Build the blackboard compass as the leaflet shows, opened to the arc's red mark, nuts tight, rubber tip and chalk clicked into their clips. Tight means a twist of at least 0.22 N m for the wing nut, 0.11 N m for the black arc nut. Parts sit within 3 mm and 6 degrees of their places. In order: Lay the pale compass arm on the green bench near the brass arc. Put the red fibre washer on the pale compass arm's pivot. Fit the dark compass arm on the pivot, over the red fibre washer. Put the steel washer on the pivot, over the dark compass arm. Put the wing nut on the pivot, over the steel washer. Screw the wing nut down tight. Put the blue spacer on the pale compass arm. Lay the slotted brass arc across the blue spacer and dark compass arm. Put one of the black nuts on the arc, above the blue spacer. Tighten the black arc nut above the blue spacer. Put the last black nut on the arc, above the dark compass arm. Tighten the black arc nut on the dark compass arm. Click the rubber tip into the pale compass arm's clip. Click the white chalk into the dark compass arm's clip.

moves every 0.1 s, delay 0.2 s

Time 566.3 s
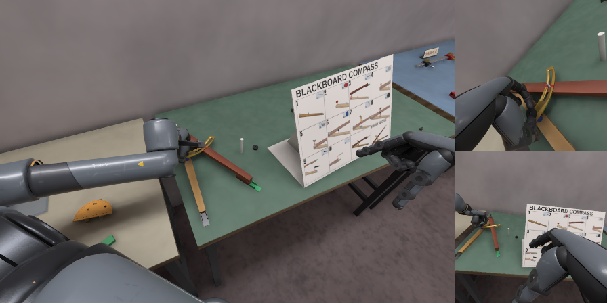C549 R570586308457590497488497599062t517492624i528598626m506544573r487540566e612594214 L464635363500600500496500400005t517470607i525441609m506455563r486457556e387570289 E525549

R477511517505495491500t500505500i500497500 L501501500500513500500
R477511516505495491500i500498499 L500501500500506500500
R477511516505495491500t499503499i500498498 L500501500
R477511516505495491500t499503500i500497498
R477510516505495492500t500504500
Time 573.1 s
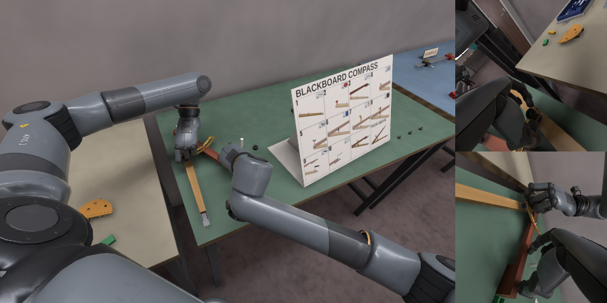C549 R507631349534584542431492572035t517511624i527582625m506544575r487540567e582598262 L465635362500600500503500600018t517479608i526433609m506456566r487458559e415568322 E525549

L500500502500495500500t500497500m500500505r500501505
L501499502500482500500m500500504r500501504
L501499503500469500500m500500503r500501503
L500500504500457500500
L500500504500449499500e473487483
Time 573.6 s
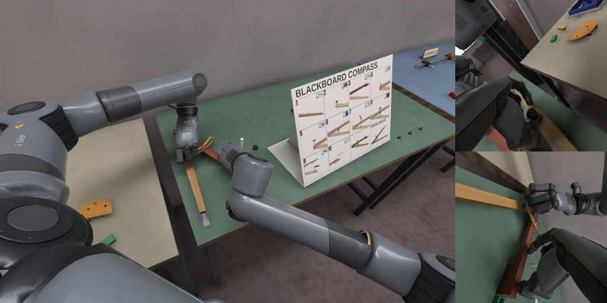C549 R507631349534584542431492572035t517511624i527582625m506544575r487540567e582598262 L466635362499600500479499598016t517476608i526432609m506456574r487459566e412567320 E525549

L500500504500447499500
L500500504500446499500
Ri500500499 L499501503500446499500
Rt510502500 L498501503500447499500
L499501502500449499500
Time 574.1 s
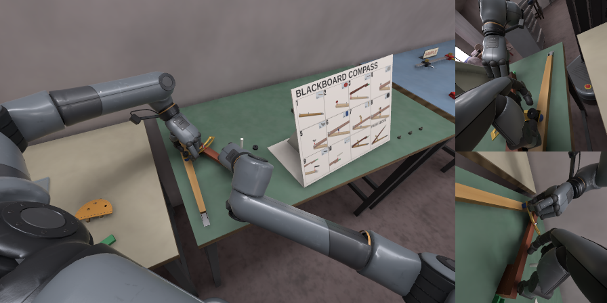C549 R507631349534584542431492572035t517511624i527582625m506544575r487540567e582598262 L466634364499600500411499545015t517476608i526432609m506456575r487460566e400561311 E525549

Ri500499500 L499502502500453500500
Ri500499501 L499502501500462499500
L499501501501471499500
L499501501501474500500
L499502501500475500500
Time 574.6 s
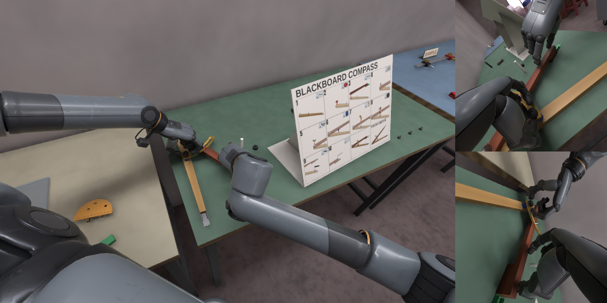C549 R507631349534584542431492572036t517511623i527582625m506544575r487540567e582598262 L464634365499600500408499460015t517476608i526432609m506456575r487460566e390543299 E525549

L500502501500475499500
L501501500500475499500e494507492
L501501500500474499500
L499501501500473499500e493519492
L499500502500465500500
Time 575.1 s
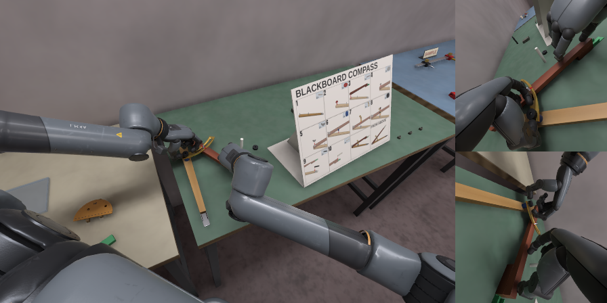C549 R507631349534584542430492571036t517511623i527582625m506544575r487540567e582598262 L464635364500600499436499423015t517476608i526432609m506456575r487460566e388544295 E525549

L497501502500454500500
Rt510502501 L498500502501454500500
L499500501501462500500
L500501500500476500500
L500501501500490501500
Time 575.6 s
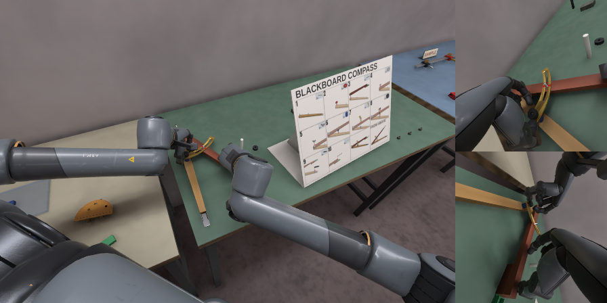C549 R507632349534584542430492571035t517511624i527582625m506544575r487540567e582598262 L463635364501600500498500400015t517476608i526432609m506456575r487460566e387560293 E525549

hold
hold
hold
hold
L501502502
L501503503
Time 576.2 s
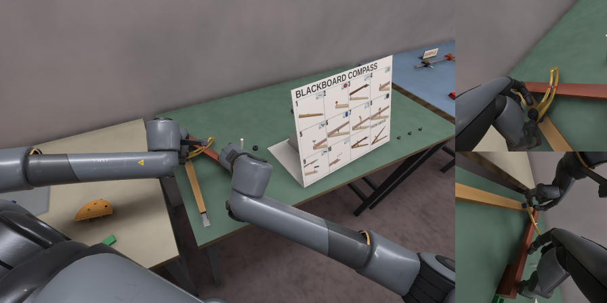C549 R507632349534584542431493572035t517511624i527582625m506544575r487540567e582598262 L463635363500600500513500401015t517476608i526432609m506456575r487460566e388567295 E525549

hold
hold
Ri500499501 L500502500
Rt510502500 L499503500t501498500i500503500
Lt500495500i499505500
Li499505500
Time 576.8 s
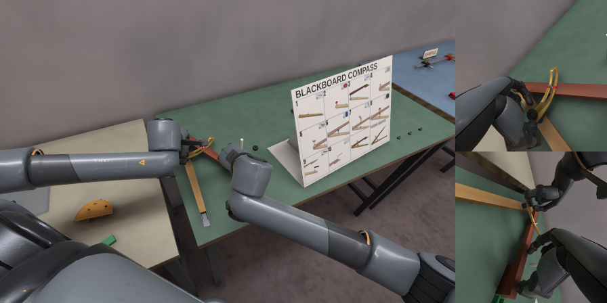C549 R507632349534584542431492572035t517511624i527582625m506544575r487540567e582598262 L463636364500600500512500401015t517476608i526432609m506456575r487460566e389568295 E525549

L500501501i500505500
Rt509501500 Lt500503500i499505500
Ri500500499 Li499505500
hold
Rt508502500 Lt501497499i500503498m500500499
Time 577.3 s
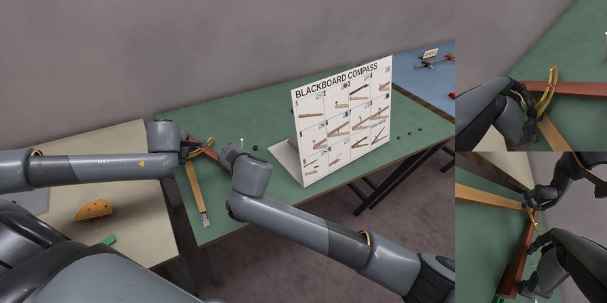C549 R507632349534584542431492571035t517511624i527581626m506544575r487540567e582598262 L463636363500600500512500401009t517473608i525440609m506456575r487460566e388568294 E525549

Lt501492497i500505496m500500497r500500497
Lt501490496i499507495
Lt501495498i500504497m500500497r500500497
Lt500499500i500502499m500500497r500500497
L500501502499501500500m500500497r500500497
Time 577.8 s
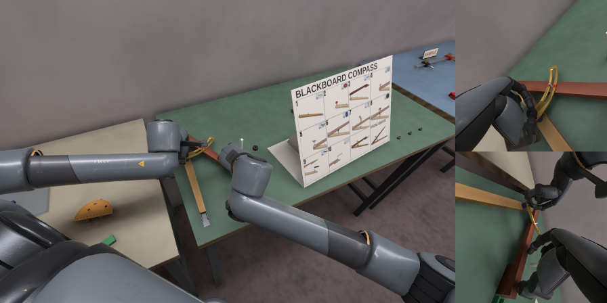C549 R507632349534584542431493572036t517511623i527582625m506544575r487540567e582598262 L463636363500600500512500401006t517471607i525441608m506456572r487460564e388568294 E525549

L501501502499508500500i500503498m500500497r500500497
L501501502500518500500m500500497r500500497
L501501502500531500500
L502501503499542500500t500497499i499505498m500500497r500499498
L503501502499544500500
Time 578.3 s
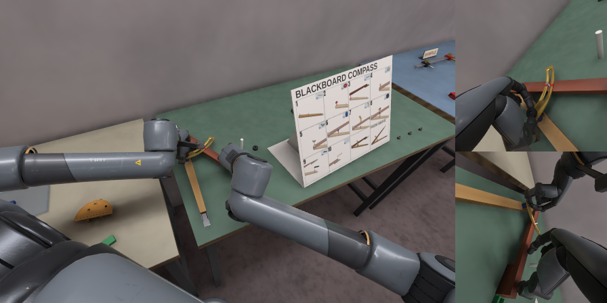C549 R507632349534584542431493572036t517511623i527582625m506544575r487540567e582598262 L463636364500600500494500400006t517471607i525441608m506456567r487460559e386560293 E525549

L503502501499541499500t501496499i500507498m500499498r500499499
L502502501499536499500t501494498i499508497m500499498r500499499e508469510
Rt507502501i500499501 L501501502500530499500t502493498r500499499
L500501502500526500500t502492497i499508496r500499499
L500501502500525501500i499509495
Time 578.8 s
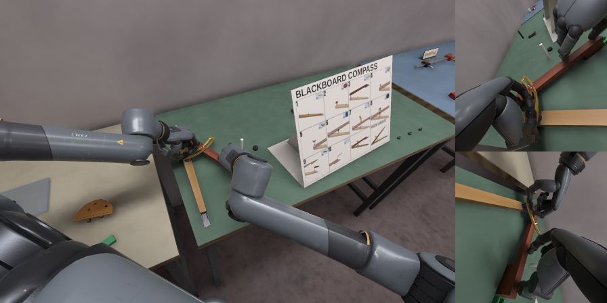C549 R507632349534584542431493572036t517511623i527582625m506544575r487540567e582598262 L464636364500600499428499431006t517471607i525442609m506455564r487458557e389543296 E525549

L501502501500526501500t501493497i499508496
Rt507502500 L501502501499530500500t501492497i499509495e505508510
L502501501499533500500t502492497
L502501501499536500500
L502501500499542500500
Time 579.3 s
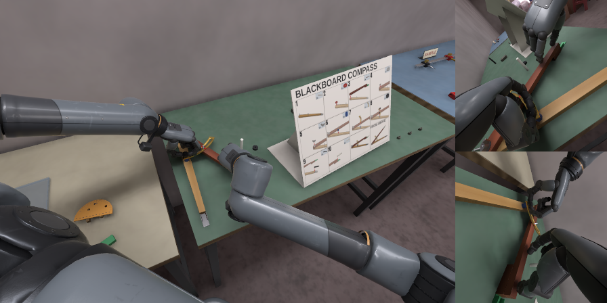C549 R507631349534584542431492572035t517511624i527582625m506544575r487540567e582598263 L465636364499600500403500474005t517470607i525442609m506455564r486457557e392546302 E525549

Ri500500499 L502501499499548500500
L501501499499551501500
L501501499499552501500
L500501499500552501500
L500501499500551501500e530515523
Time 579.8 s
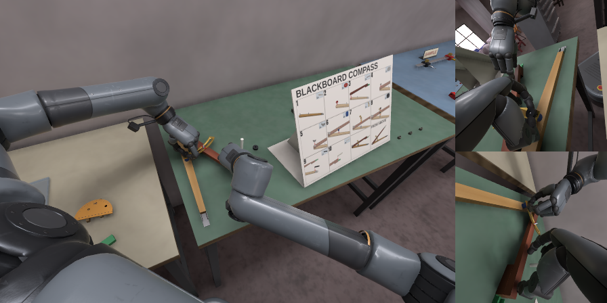C549 R507631349534584542431492572035t517511623i527582625m506544575r487540567e582598262 L466636363500600500411500546005t517470607i525442609m506455564r486457557e398559310 E525549

L499501499500550502500
L499501499500546502500
Ri500499501 L499501500499535502500
L499500501499522502500t501495498i499506497
L499501501500510501500t500499499i500502499
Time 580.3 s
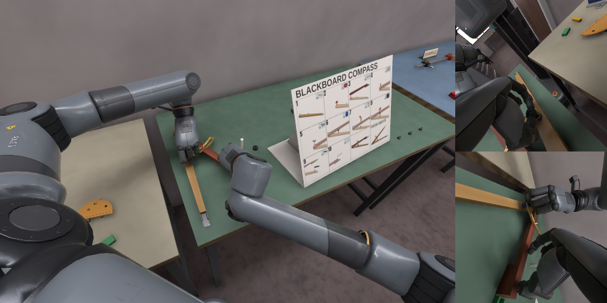C549 R507632349534584542431493572035t517511623i527582624m506544575r487540567e581598262 L466636362501600501489499599005t517470607i525442609m506455564r486457557e414568321 E525549

Rt507503501 Lt500501500i500499500
Lt500502500i500499500
Lt500502500i500498500
L500501501t500503500i500498500
Lt500507501i501491499m500501503r500501502
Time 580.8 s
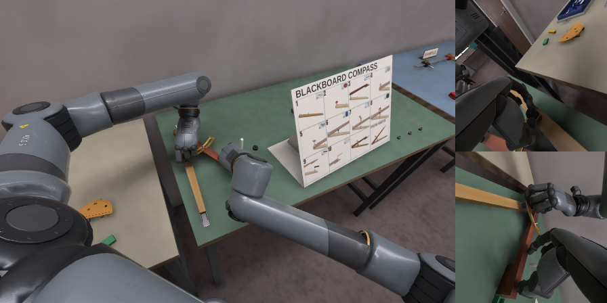C549 R507631349534584542431492572035t517511624i527582625m506544575r487540567e582598262 L466636362500600501503499600008t517472608i525440609m506455564r486457557e415568322 E525549

Lt501505500i501492500m500500506r500501505
Rt507502500 Lt501502500m500500506r500501505
Lt500498499m500500506r500501506
L500501502500497500500t500498500m500501505r500501505
L500499502500485500500m500501504r500501504
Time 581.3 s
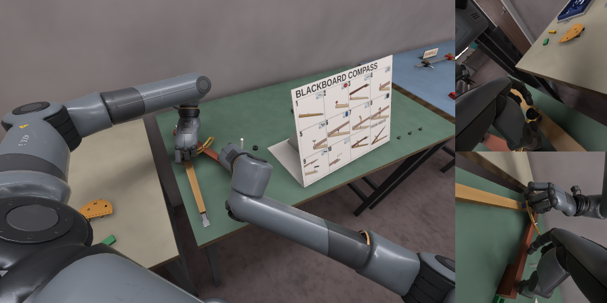C549 R507631349534584542431492572035t517511624i527582625m506544575r487540567e582598262 L466636362500600501503499600017t517477608i526431609m506455570r487459562e415568322 E525549

Ri500500499 L500498503499470500500
L500499503499458500500r500500501e480491488
L501501504500450500500m500500501
Ri500499500 L500501504500447499500
Rt507502500 L500501503500446499500e468478474
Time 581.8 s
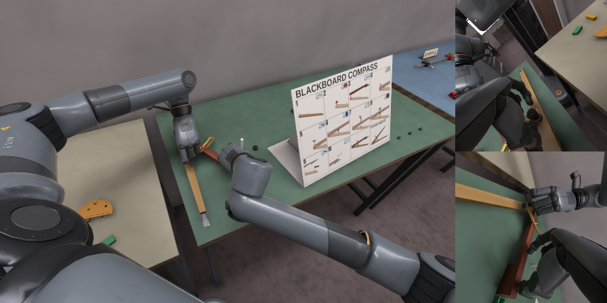C549 R507632348534584541431493572035t517511624i527582624m506544575r487540567e582598262 L466635363499600500446499584016t517476608i526431609m506456574r487460566e407565317 E525549

L499501503500446499500
Ri500499501 L499501503500447499500
L499501503500449499500
L498501503500452500500
L498502502500461500500
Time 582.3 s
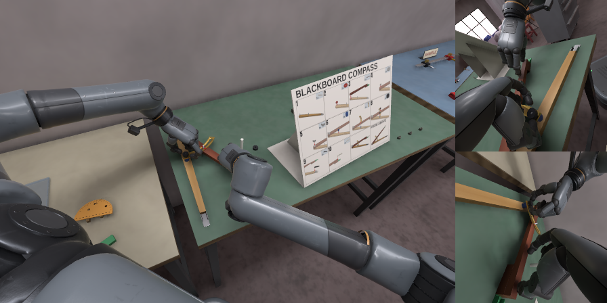C549 R507632349534584542431492572035t517511623i527582625m506544575r487540567e582598262 L465635364499600500400499501016t517476608i526431609m506456575r487460566e393551304 E525549

L499502501501470499500
L499502501501474499500
L500501501500475499500
L501501500500475499500
L500502500500474500500e495506492
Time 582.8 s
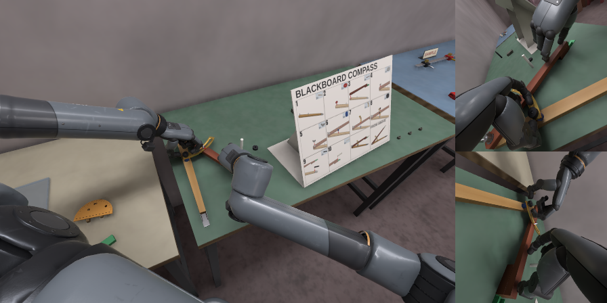C549 R507632349534584542431492572035t517511623i527582625m506544575r487540567e582598262 L464635365499600499417499445016t517476608i526431609m506456575r487460566e390541298 E525549

L500502501500474500500e493513492
L500501502500473499500e492517492
L499500502500466499500
L498501501500456500500
Rt507503501 L498500501501454500500
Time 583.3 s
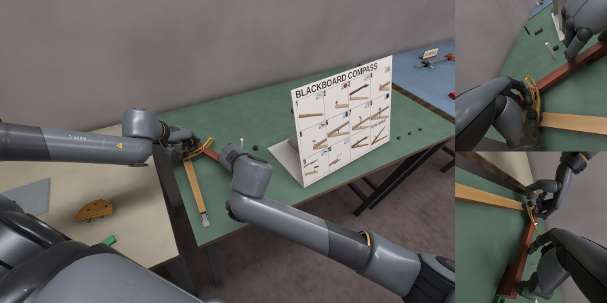C549 R507632349534584542431492572035t517511623i527582625m506544575r487540567e582598262 L464635364500600499456499410016t517476608i526431609m506456575r487460566e387548294 E525549

L499500501501460500500
L500501501500474500500
L501502501500489501500
hold
hold
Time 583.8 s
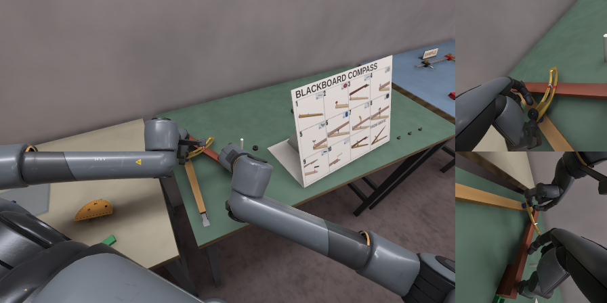C549 R507632349534584542431492572035t517511624i527582625m506544575r487540567e582598262 L463635363501600500513500401016t517476608i526431609m506456575r487460566e388566295 E525549

Rt507502500 L500502502499500500500
Ri500500499 L499503502
L499505501t500497500i500503500
L500504501499501501500t500495500i499505500
Ri500499500 Li499505500
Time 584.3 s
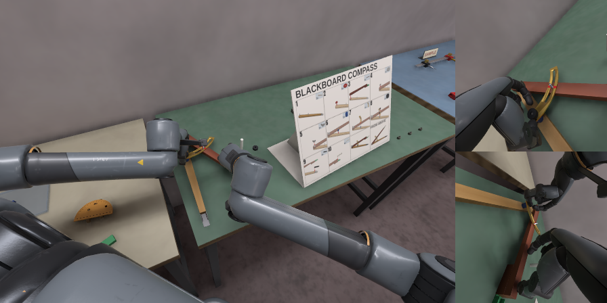C549 R507632349534584542431492572035t517511624i527582625m506544575r487540567e582598262 L463636363500600500513500401016t517476608i526431609m506456575r487460566e388566295 E525549

Li499505500
Ri500499501 Lt500503500i499505500
Li499505500
Li499505500
Lt500499499i500502499
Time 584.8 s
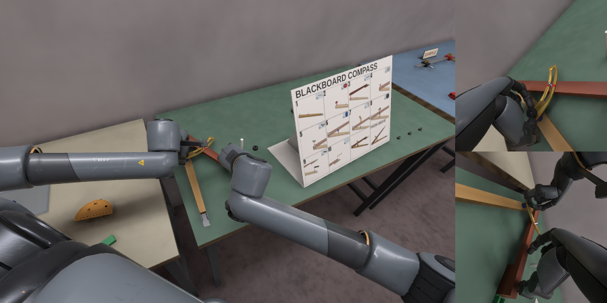C549 R507632349534584542431492572035t517511623i527582625m506544575r487540567e582598262 L463636363500600499512499401009t517474608i525440609m506456575r487460566e389566295 E525549

Lt501494498i500504497m500500498r500500498
L500502501t501491497i499507495m500500497r500500497
Lt501493498m500500497
Lt500496499i499505498m500500497r500500497
Lt501498500i500504499m500500497r500500497
Lm500500497
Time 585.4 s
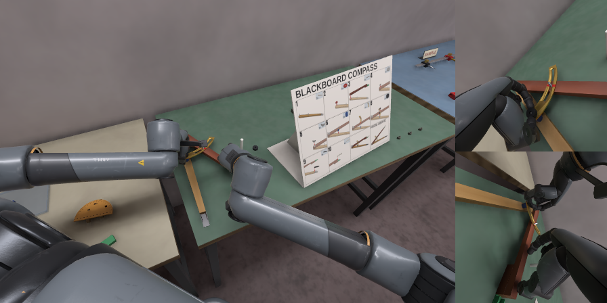C549 R507632349534584542431492572035t517511623i527582625m506544575r487540567e582598262 L463636363500600499512499401005t517471607i525442608m506456572r487460564e389566295 E525549

L500501502500501500500m500500497r500500497
L500501502500508500500m500500497
L501502502500517500500
L501502503499531500500m500500497r500499498
L502502503499542500500
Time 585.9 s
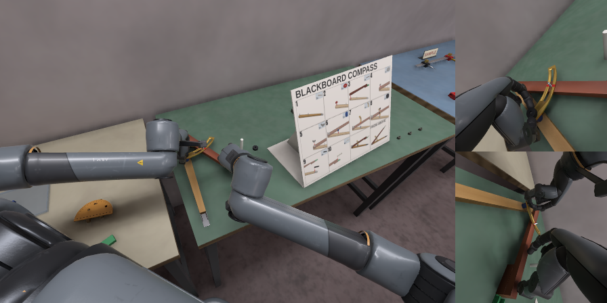C549 R507632349534584542431492572035t517511623i527582625m506544575r487540567e582598262 L463636364500600500504500400006t518471608i525441609m506456567r487460559e387563294 E525549

L503502502499544500500t500497498i500506497m500499498
L503502501499542500500t500496498r500499499
L502502501499537499500t500495498i499507496m500499499e508473509
Rt508502500 L501502502500531499500t501494498i499508496r500499499
L500501502500526500500i499509496e507489509
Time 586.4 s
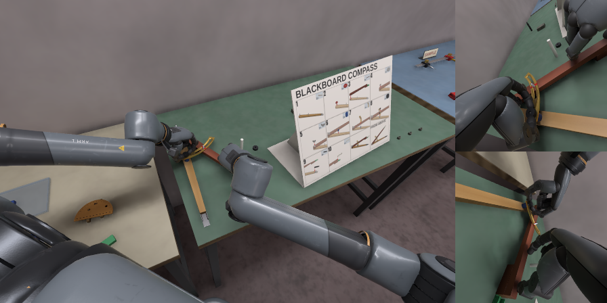C549 R507632349534584542431492572035t517511623i527582625m506544575r487540567e582598262 L464636364498600499441498419005t517470607i525441609m506455564r487458557e387547295 E525549

L500501502500525500500t502493497
Rt508502501 L501502501500526501500t501494498i499508496
L501502501499530501500t501493497
L502501501499533500500i499509495
L502501500499536499500
